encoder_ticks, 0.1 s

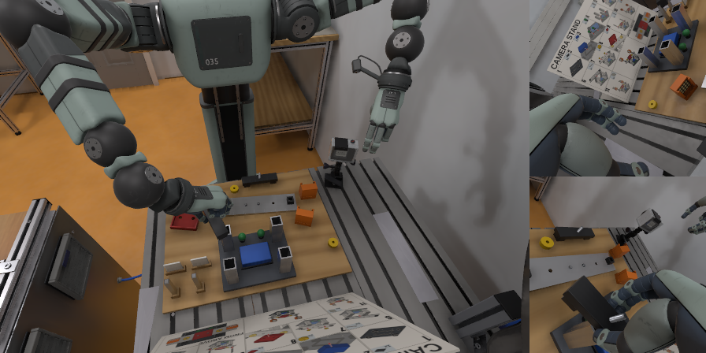R joints 117 19 33 81 4 -53 -106, 512 -87 147, -1 0 -100, -31 95 0, 21, tips 12 22 104, 20 55 105, 6 55 105, -8 35 47. L joints 168 68 16 126 44 -7 -69, 434 294 225, 0 1 -100, -86 50 0, 44, tips 12 -11 104, 20 -68 105, 5 -68 105, -8 -34 56. Torso joints 744. Base. Camera 845 -40 635, -65 13 -75, 20 98 0
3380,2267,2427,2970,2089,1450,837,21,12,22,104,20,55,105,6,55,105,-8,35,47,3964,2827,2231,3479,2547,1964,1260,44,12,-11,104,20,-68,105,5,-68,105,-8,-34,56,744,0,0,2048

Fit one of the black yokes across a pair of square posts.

3336,2252,2470,2897,2112,1517,947,6,14,41,99,19,45,102,5,46,101,-8,36,47,3965,2827,2231,3479,2548,1964,1260,45,12,-11,104,20,-68,105,5,-68,105,-8,-34,56,744,0,0,2048
